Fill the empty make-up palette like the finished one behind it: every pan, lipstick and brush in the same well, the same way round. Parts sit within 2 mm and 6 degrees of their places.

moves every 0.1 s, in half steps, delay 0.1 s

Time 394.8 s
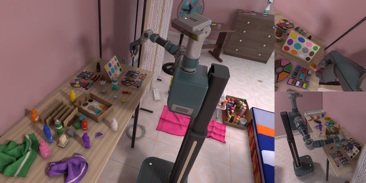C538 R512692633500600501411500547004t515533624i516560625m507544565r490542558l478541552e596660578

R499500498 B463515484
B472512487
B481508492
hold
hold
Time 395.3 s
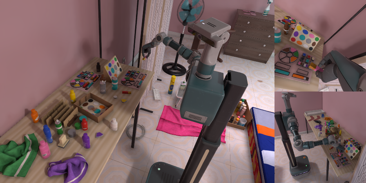C538 R534692625500600501414499551004t515533624i516560625m507544565r490542558l478541552e618660565

hold
hold
hold
hold
hold
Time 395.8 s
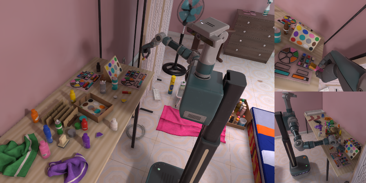C538 R533692626500600500414500551004t515533624i516560625m507544565r490542558l478541552e618660564

hold
hold
hold
R501512496500498500500
R499528496500496500500
R496548495498492501500
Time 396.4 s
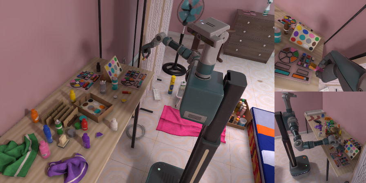C538 R533693625500600501414500550004t515533624i516560625m507544565r490542558l478541552e618660564

R492560496500490500500
R490578495500488500500
R490590495500486500500
R490594495501486502500
R490590495503486501500
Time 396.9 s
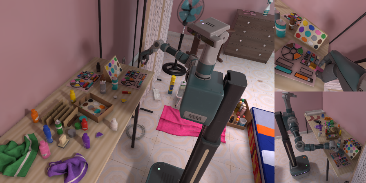C538 R531710625500600499409500542004t515533624i516560625m507544565r490542558l478541552e615668562

R490580495502488499500
R492568496500490500500
R495554497500492500500
R499544496
R499528496
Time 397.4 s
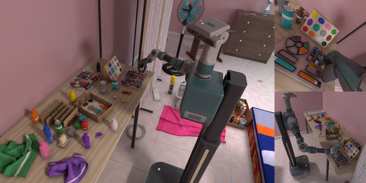C538 R529730625500600499405500533004t515533624i516560625m507544565r490542558l478541552e608677559

R501516496
R501506496
R503502497
R503500497
hold
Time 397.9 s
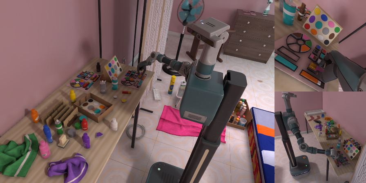C538 R528735625500600500405500532004t515533624i516560625m507544565r490542558l478541552e606679558

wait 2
R501498497
hold
R503498501
R505500503500498500500
R504502501
R504504499
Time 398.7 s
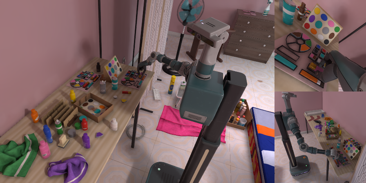C538 R529735626500600500405500532004t515533624i516560625m507544565r490542558l478541552e605679558

R501504497
R501506497
R501506497
R501506497
R501504497
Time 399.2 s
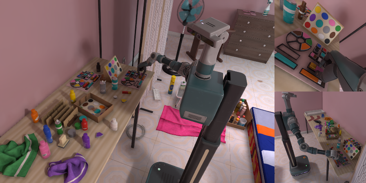C538 R529737626500600499405500531004t515533624i516560625m507544565r490542558l478541552e605680558

R501504496
R501504496
R501498497
hold
hold
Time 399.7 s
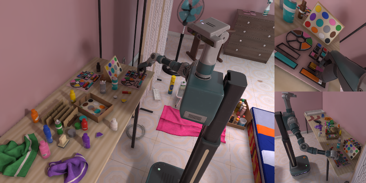C538 R529738626500600500405500531004t515533624i516560625m507544565r490542558l478541552e604680558

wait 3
Rt500506498
R501498496t500503499i500497499
Rt500499500i500501500
hold
Rt500499500i500502500
Rt500498500
hold
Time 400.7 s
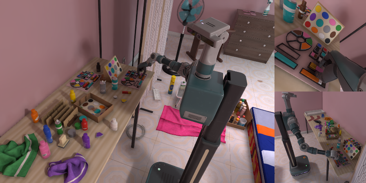C538 R529738626500600500405500531008t515530624i516562625m507544565r490542558l478541552e604680558

Ri500501500
Ri499502500m500499503r500500502l500499503
Rm500498504
Rm500500507r500499506
Rl501500502
R501496497r500499504
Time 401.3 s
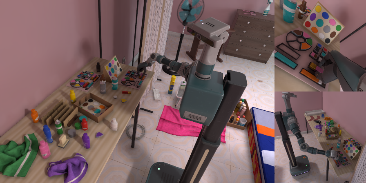C538 R529738626500600500405500531009t515530624i515564625m507543571r490541562l478540555e604680558

Rm499500502r500500502l500500502
Rr500500502l500500502
R501494497m500500502
R501488497l501500502
R501484497
R501484496
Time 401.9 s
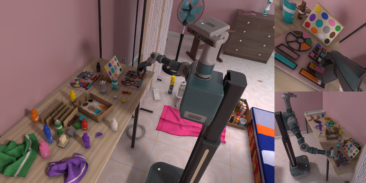C538 R529737626500600500405500531009t515529624i515564625m506543574r490541566l478540559e604680558

R501488496l500499501
R501492497
hold
hold
R503484495t500499500i500501500
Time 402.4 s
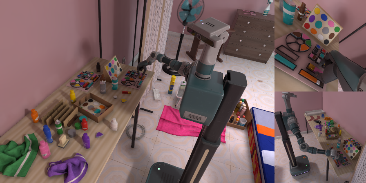C538 R529735626500600500405500531009t515529624i515564625m507543574r490541566l478539560e605679558

R501468491503498501500t500493500i500507500
R494458475503486501500t500488500i500512500
R485462450500474500500i500510500
R475472424500460500500
R468482405500448500500
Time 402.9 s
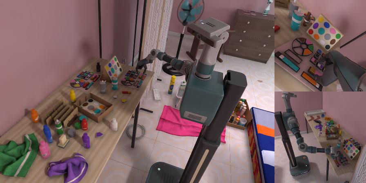C538 R527728620500600501402500520026t515519624i515575625m507544575r490541566l478539560e608678559

R465490394498442501500
R464492392498440501500
R463494390498438501500
R463496390500438500500
R462498391500438500500
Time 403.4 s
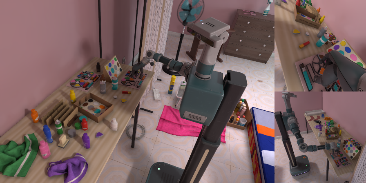C538 R517726593500600500405500469028t515517624i515576625m506544575r490541566l478539560e607680558

R462500391500438500500
R463502390498440501500
R464504392498440501500
R464506392498440501500
R464508392500440500500
